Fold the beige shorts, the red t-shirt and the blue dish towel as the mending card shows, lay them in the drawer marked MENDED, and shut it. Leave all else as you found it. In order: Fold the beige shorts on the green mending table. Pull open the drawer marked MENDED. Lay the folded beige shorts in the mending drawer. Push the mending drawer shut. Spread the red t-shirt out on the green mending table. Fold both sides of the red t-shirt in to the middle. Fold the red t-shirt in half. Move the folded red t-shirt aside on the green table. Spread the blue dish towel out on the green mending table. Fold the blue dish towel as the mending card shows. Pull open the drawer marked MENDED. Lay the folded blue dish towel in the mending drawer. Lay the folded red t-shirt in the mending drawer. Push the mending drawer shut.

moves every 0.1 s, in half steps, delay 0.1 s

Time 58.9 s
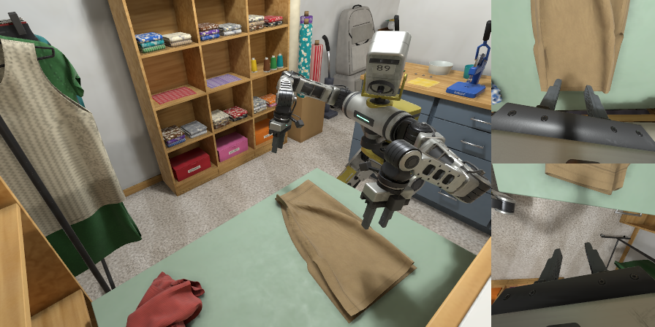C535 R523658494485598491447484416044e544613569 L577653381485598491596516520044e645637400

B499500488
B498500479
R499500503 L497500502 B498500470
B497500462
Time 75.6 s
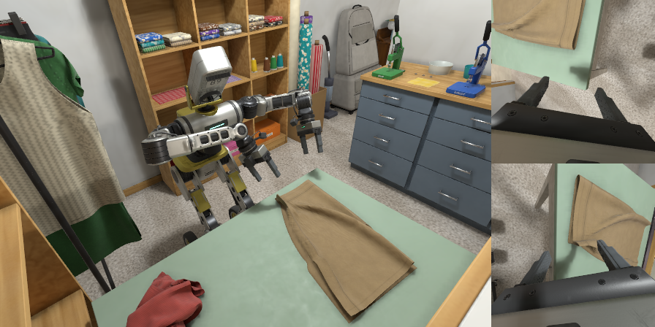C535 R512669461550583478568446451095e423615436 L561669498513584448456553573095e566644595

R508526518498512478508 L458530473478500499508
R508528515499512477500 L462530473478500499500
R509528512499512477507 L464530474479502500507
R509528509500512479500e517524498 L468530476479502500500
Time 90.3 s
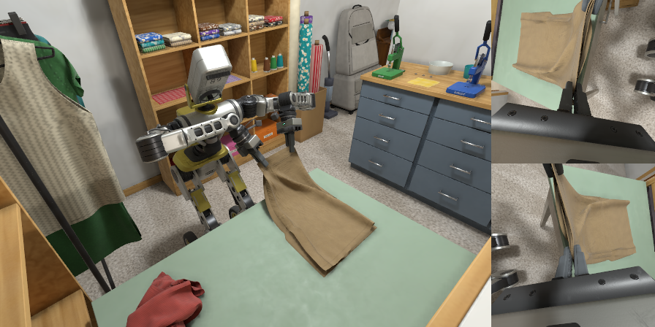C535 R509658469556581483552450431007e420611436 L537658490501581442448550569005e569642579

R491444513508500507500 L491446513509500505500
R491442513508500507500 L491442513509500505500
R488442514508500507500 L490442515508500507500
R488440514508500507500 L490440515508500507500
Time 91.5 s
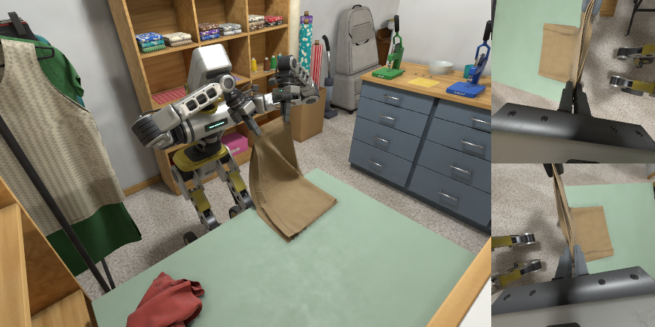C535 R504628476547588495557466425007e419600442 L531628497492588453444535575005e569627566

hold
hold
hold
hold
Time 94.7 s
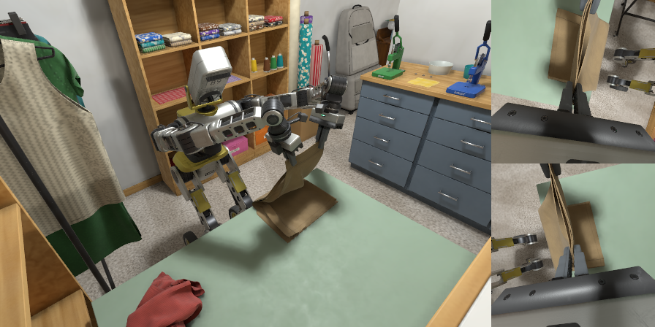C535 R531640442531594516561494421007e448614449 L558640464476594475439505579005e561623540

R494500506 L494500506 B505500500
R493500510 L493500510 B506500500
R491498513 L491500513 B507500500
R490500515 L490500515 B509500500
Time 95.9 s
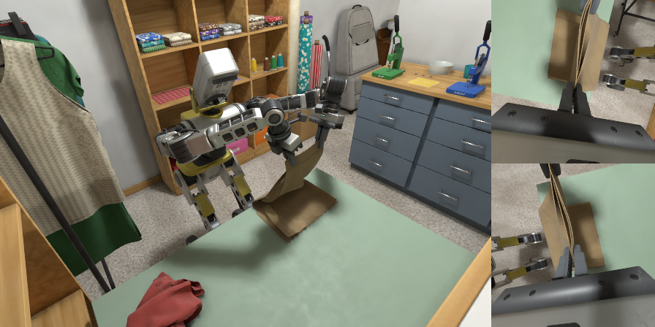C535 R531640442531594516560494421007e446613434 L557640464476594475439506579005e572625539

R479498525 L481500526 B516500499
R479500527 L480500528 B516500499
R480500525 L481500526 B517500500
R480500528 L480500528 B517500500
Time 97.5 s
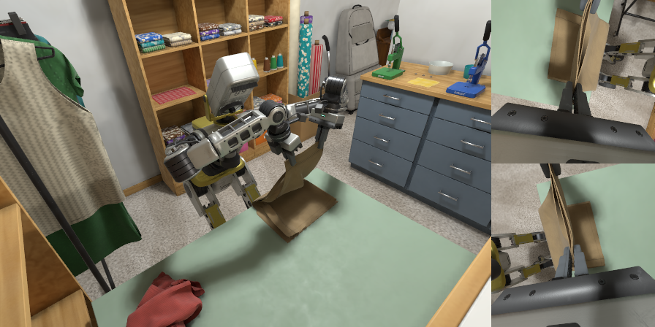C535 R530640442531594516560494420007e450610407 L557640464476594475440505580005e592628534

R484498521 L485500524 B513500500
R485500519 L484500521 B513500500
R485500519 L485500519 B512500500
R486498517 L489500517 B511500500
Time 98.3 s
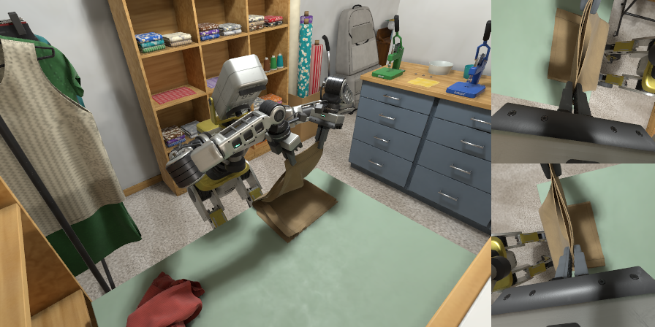C535 R530640443531594516560494421007e453609399 L557640464476594475440505580005e598627531

R493500508 L495500509 B505500500
R496500507 L496500507 B504500500
B503500500
R497500501 L499500502
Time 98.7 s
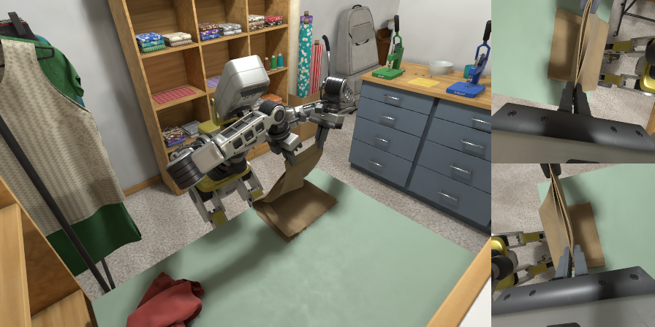C535 R530640442531594516560494420007e454608397 L557640464476594475440505580005e599627531

R497498501
hold
hold
hold
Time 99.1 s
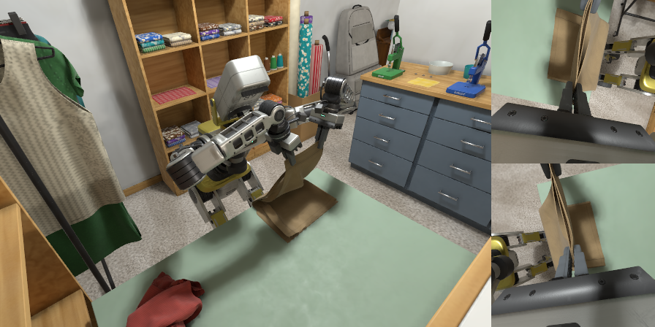C535 R530639442531594516560494421007e454608397 L557640464476594475440505580005e599627531

L500500500
R506508494504500502500 L506510494504500502500
R515526481510500507500 L515526481510500507500
R523538469514500512500 L524538472515500510500
R527542467516500513500 L525540470517500511500
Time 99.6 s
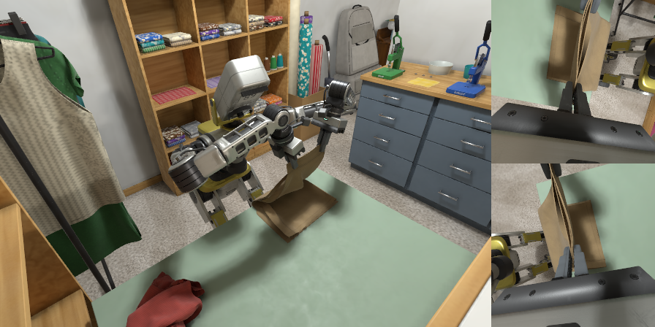C535 R533644439526594522560502420007e457612396 L560644461471594481440498580005e600629528

R525540470517500511500 L524540472516500513500
R522540471517500511500 L524540472516500513500
R520540472517500511500 L523540474515500510500
R519540474516500513500 L520538476515500510500
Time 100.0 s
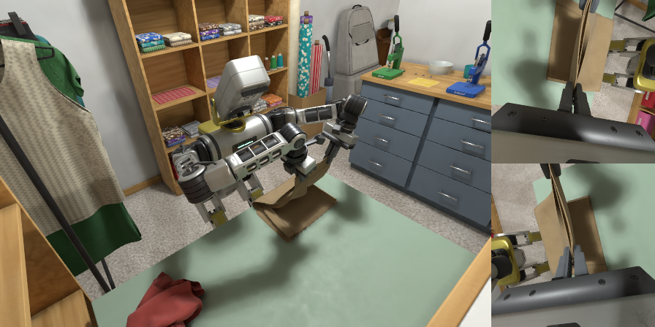C535 R538653433518592534560517422007e461620394 L565653455463592492441483579005e600633522

R520538476516500513500 L520538476517500511500
R520538476514500512500 L520538479517500511500
R517538477515500510500 L518538480515500510500
R516538479513502509500 L517536482513500509500
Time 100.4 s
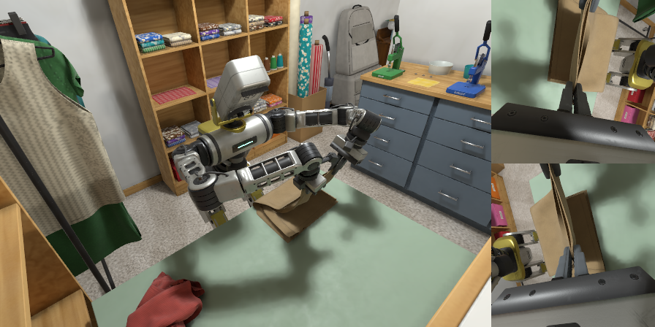C535 R542660428510590543558529424007e466625395 L569660450456590502442470576005e600636517

R515538481512502511500 L517538482513500509500
R515536481512500511500 L516538483513500509500
R514536483513500509500 L514536483511500508500
R512536482511500508500 L514536483511500508500
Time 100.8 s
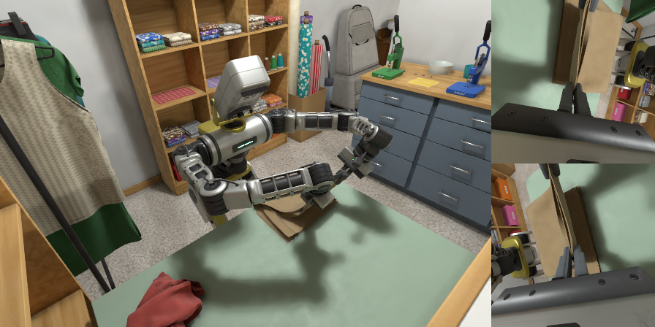C535 R545668424504586551555541427007e471632396 L572668447449586510445459573005e599640511

R512536482511500508500 L513536484513500509500e495506472
R513536484511500508500 L512536486513500509500e493498471
R513534484513500509500 L512534486511500508500e493498471
R510534485513500509500 L513534489511500508500
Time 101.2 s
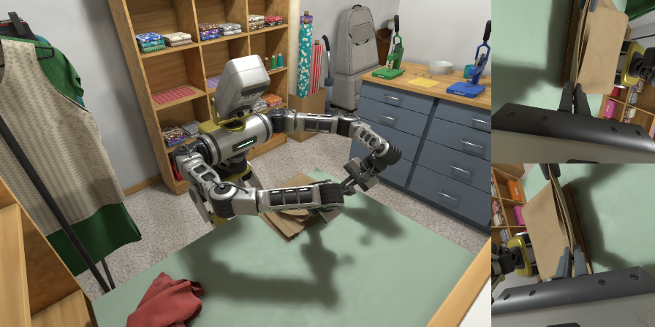C535 R548676421499581559552551431007e477637399 L574676443443581518448449569005e598641505

R509534487512500511500 L511534488513500509500
R508532489510500510500 L508534489514500508500e486506463
R507526492508500507500 L508526493511500506500e489496474
R503512495
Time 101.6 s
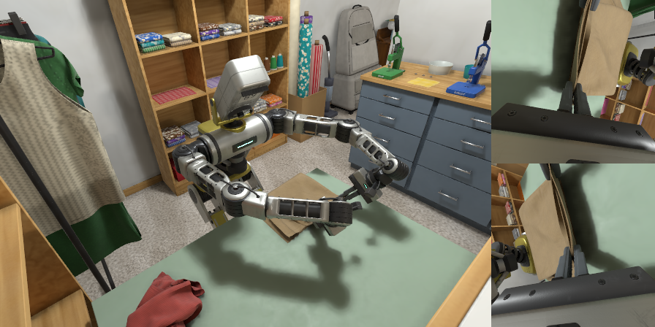C535 R550684418493574566548561437007e486643405 L577684440438574525452439563005e594643497

L500502500
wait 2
L502500501
R500500500
hold
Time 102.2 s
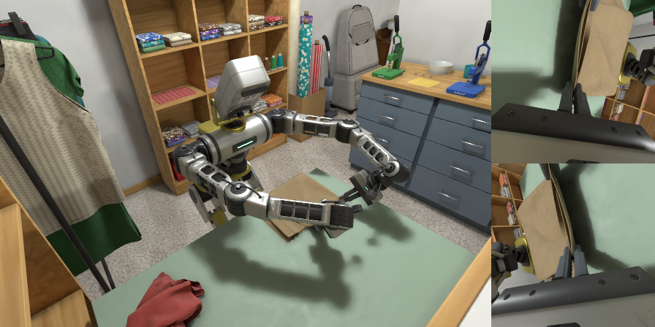C535 R550684418493574566548561437007e486643406 L577684440438574525452439563005e594643497

R502502496 L504502497
R505504491496500498500 L507504492498500499500
R506504489495500497500 L507504490497500496500
R506502489494500494507 L507502490496500495510
R507500492494500494500 L507500492496500495509
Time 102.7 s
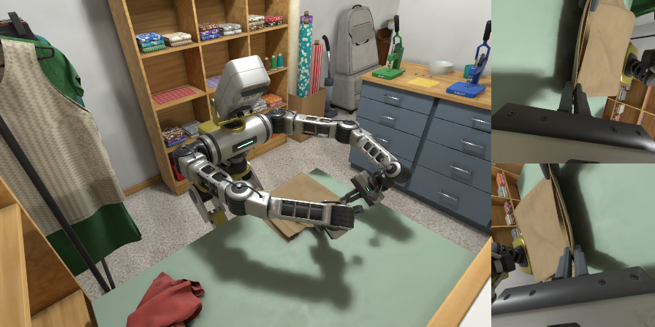C535 R551685417494576565549559436007e487643406 L578685439438575524452440563005e594643496

R506500494494500494514 L506500494496500495520
R506498494492500493500 L503498495493502496500
R504498493492500493500 L504498493493502496507
R507498490490500493500 L507498490492500493500
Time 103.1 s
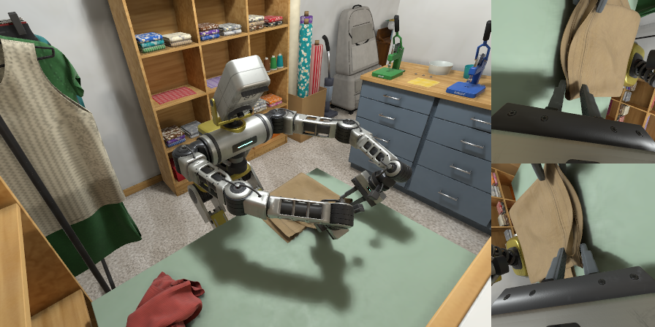C535 R552685415497579561551554433028e486642405 L579685438441578522450444566028e594642496

R509498487489500492503 L512498486490500493500
R513498480487500491500 L517498482489500492500
R516498475487500491500 L520498476487500491503
R519496474487500491500 L520498475487500491500
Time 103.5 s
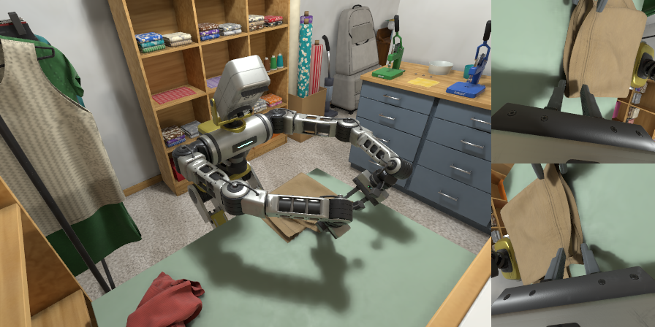C535 R554684412502584554554545429031e485640404 L581684435445582516448451570030e594641496

R517496477487500491503 L521496477487500491500
R511496479487500491500 L518494483488500489500
R507496483487500491500 L513492489489500492503
R501486489486500488500 L509486496487498491500
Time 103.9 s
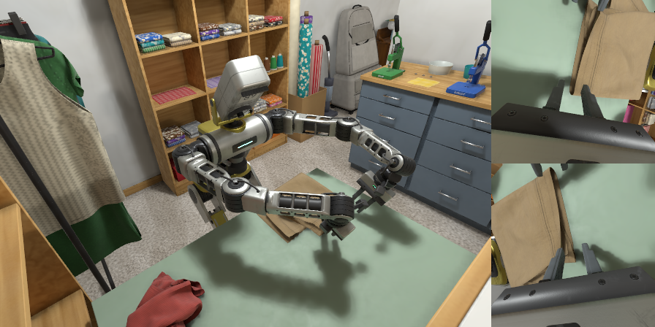C535 R558683407508589545557533425034e484638404 L586683430452587507444463574036e594639496

R496474495486500488504 L507478504485500490500
R488460498486500488500 L505464507486500488500
R484452496485500490500 L504452509486500488505
R481448494485500490500 L503446511485500490500
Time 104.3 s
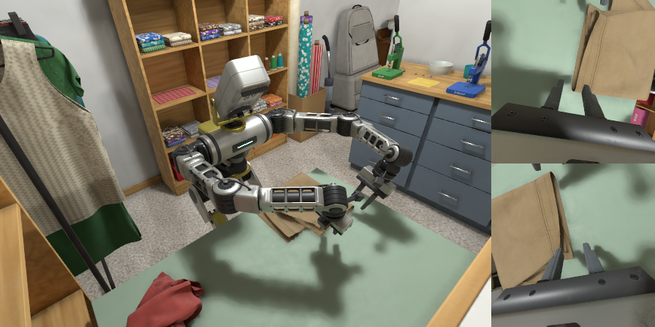C535 R557678406515592537559521422038e478634400 L587679430458591499442474577036e596637501

R480448496485500490504 L504448514485500490500
R473456495484500491500e456462485 L500454516487500486500
R467462494484500496500 L494458519488500480504
R459466492485502499500 L487460529489500478500
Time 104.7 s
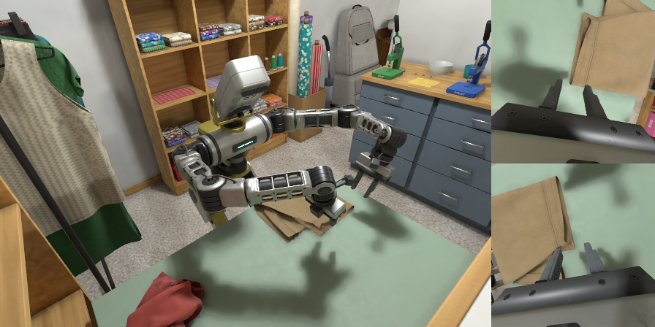C535 R552668404522594526560507421042e469627396 L588668433467594489440488579041e598632509

R451468490484502500505 L480462537491500479503
R442468489484500500500 L473466547491500479500e504476552
R434470487482500499500 L467466553492500477500
R425472487482500499500 L461468559492500477500
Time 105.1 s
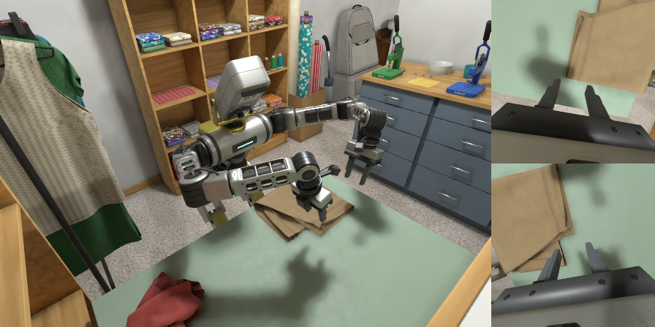C535 R540660402523596512560496420047e454619393 L583659442484597481439506579048e599627522

R421476487484500500503 L461470561491500479500
R415476486485500499500 L472480544493500487500
R411478484485500499500 L488492518498500495503
R438488489490500501500
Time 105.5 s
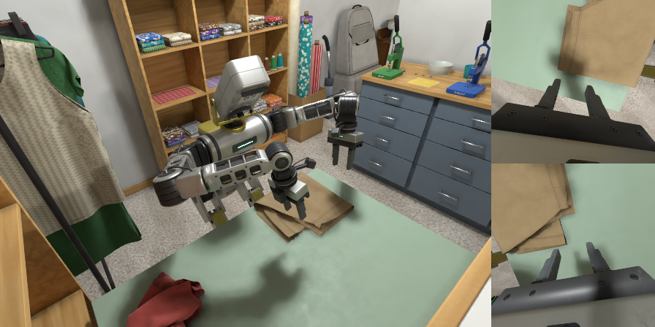C535 R523654399525597500559485421050e437617391 L576653453497597475440518578050e599626530

R475496496
R498500499499500502500
hold
hold
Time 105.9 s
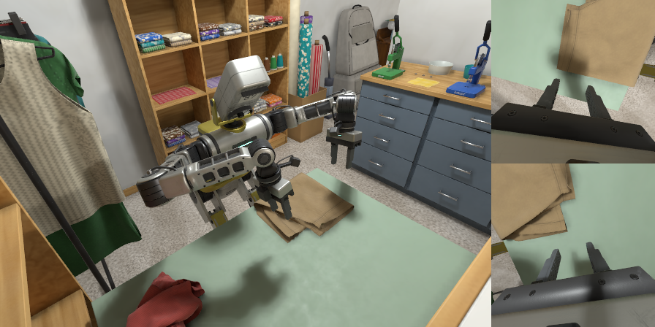C535 R517653398524597497559482422050e434617391 L576653453497597476441518578051e599625530

hold
hold
B495500500
B483500500
B469500500
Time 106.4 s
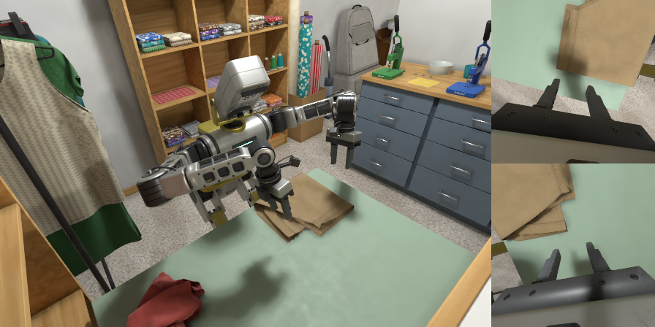C535 R516654399524597497559483421050e434617392 L576654453497597476441517579051e599625530

B456500500
B447500500
B441500500
B438500500
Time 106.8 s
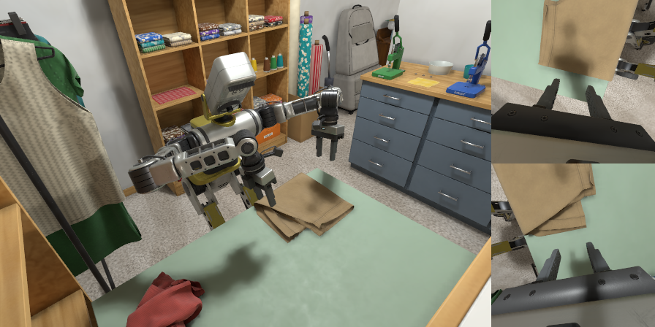C535 R505654415524597497559483421050e424617405 L564653469497597476441517579051e589625544

B438500500
B442500500
R500500500 B449500500
B459500500
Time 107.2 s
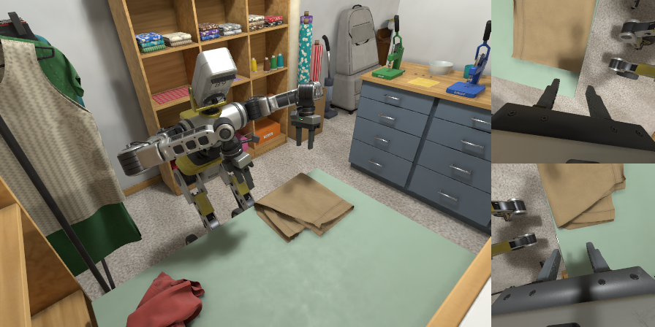C535 R489653436524597497559482422050e408617426 L549653490497597476441518578051e573625565

B472500500
B486500500
hold
hold
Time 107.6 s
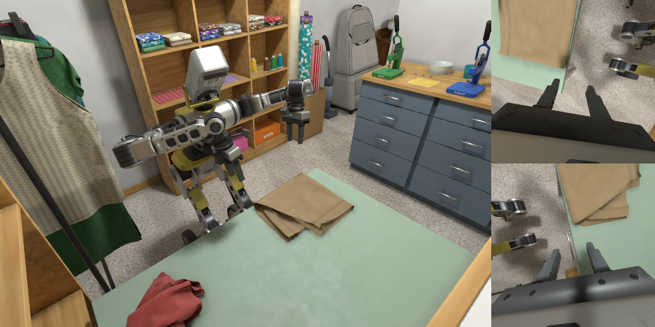C535 R483653444524597496559482422050e400617437 L542653499497597476441518578051e565625576

hold
hold
hold
R502498480 L473502483495500497497
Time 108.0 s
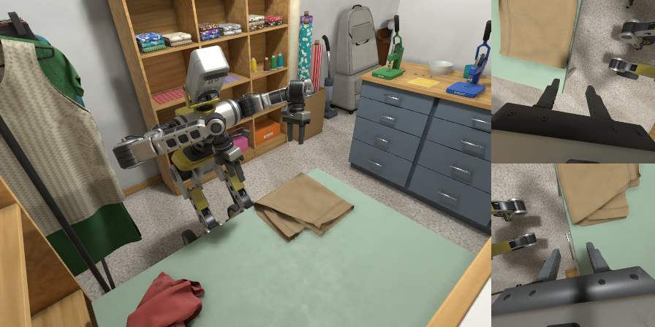C535 R483653444524597497559483421050e401617437 L543653498497597476441518579051e566625575

R504496463497500501500 L446502466489500494500
R502496454496500500500 L432504457488502493500
R504496454 L436506459486502492500
R504496454497502501500 L437510461486500492500
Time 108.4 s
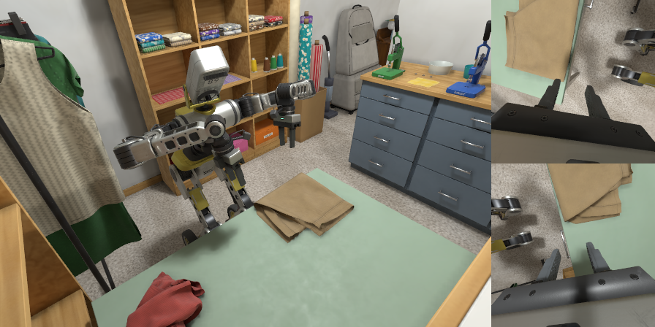C535 R484652435524597495559481422050e401618437 L530654490501595468442527577048e565623567

R504496454 L438510460488500493497
R504496454496500500500 L439512461487502495500e487484452
R504496454496500500500 L441514461487502495500
R504494454496500500500 L443516462486502492500
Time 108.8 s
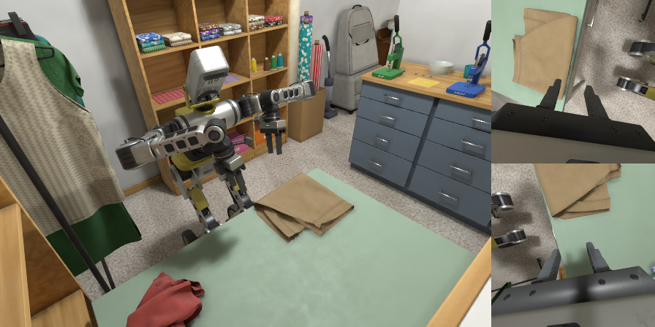C535 R485652427524597493559480422050e402618437 L519657483505591460444536575045e563621559

R504494454496500500500 L445518463486500492500
R504496454 L445518463488500493500
R506496455497502501500 L447518464488502493497
R504496454496502500500 L449520464488502493500
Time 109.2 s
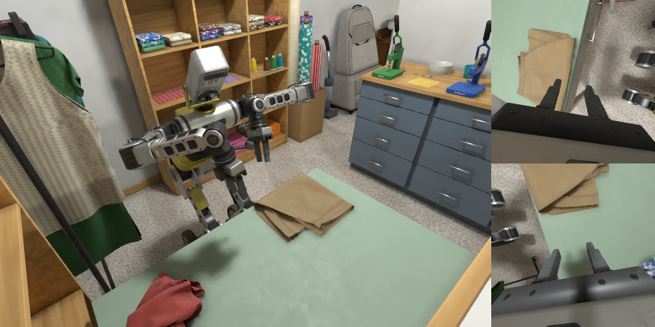C535 R486651417524597491559478422050e405618437 L507660475510587451447546571045e559619547

R504496454 L451522464485502494500
R504496454496500500500 L453522465485500494500
R504496454 L456524467488500493500
R505496457497500501500 L456526467489502492500e463494451
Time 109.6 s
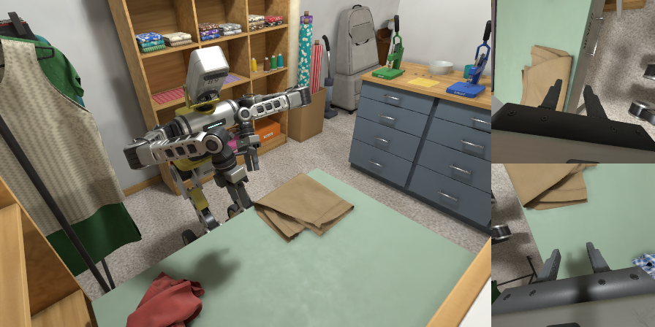C535 R487650407523597488559476423050e408618437 L496665467514581443449555566042e553619535

R504496454496502500500 L458528468489502492497e461502450
R504494454495502502500 L458532468487500491500e460508449
R504494459 L460538469486500492500
R503496474 L460544469488500493500
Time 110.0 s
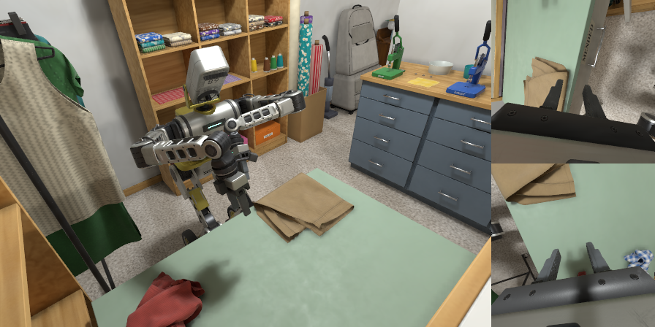C535 R488649398522596486558475423050e414618437 L487672460518574436454564561039e544619524

R501498489498500499500 L461548467489500492500
L462554470489502492500
L463558471487502491497
L465562472487500491500
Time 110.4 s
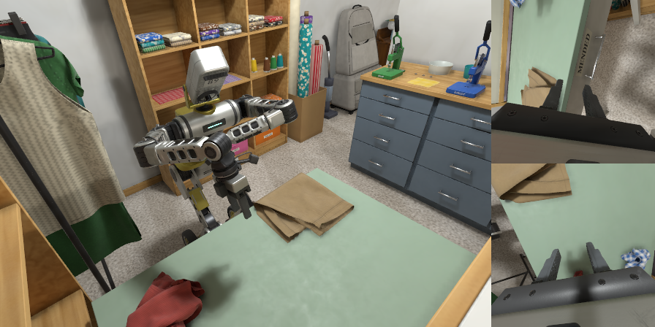C535 R488648395522596485558474423050e416618438 L479682454522567429458572555039e534625514

L465564472489500492500
L466568470489502492500
L468570471489502492500
L470574472488500493500
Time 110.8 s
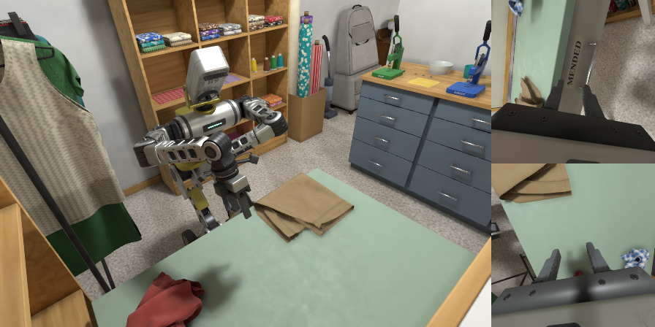C535 R488648395522596485558474423050e416618438 L471697447526559424464579549036e523634505

L471576473488500493500
L472578476489502492500
L474574477489502492500
L484546487
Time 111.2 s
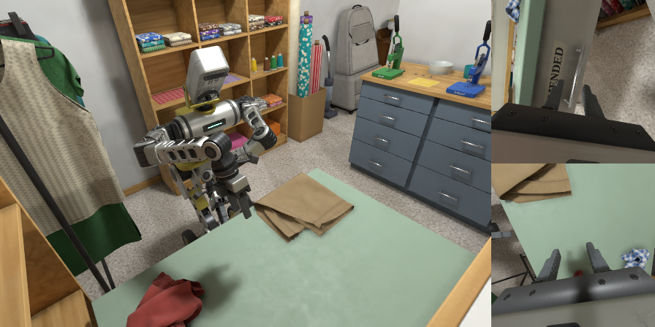C535 R488648395522596485558474423050e416618438 L465713442529550419469585542036e511646501

L496516495e493520501
L500500500500500500500
hold
L500500500
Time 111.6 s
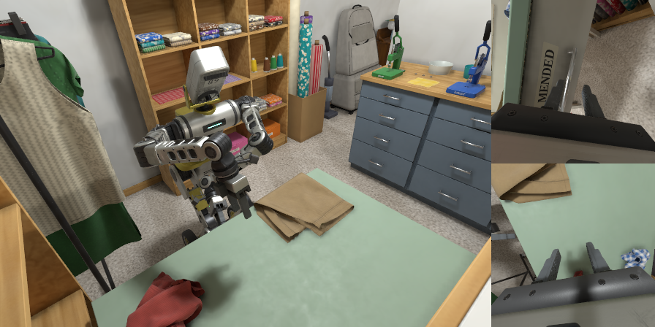C535 R488648395523596485558474423050e416618438 L464717440530548418470587540036e507652501

hold
hold
R501500498
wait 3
L514510478500500500497
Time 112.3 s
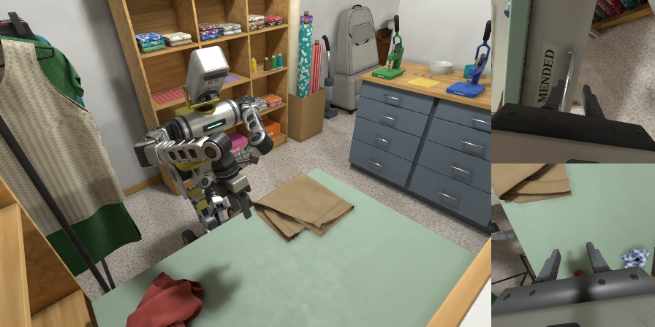C535 R488648395523596485558474423050e416618438 L464717440530548418470587540036e507652501

L529520459500500500496
L530522457
L523516465
L516510475
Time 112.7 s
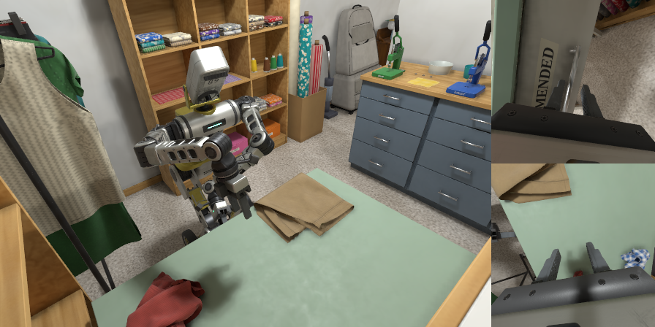C535 R488648395522596485558474423050e416618438 L469721433530548418470587540032e508654501

L511508483
hold
hold
L500500500
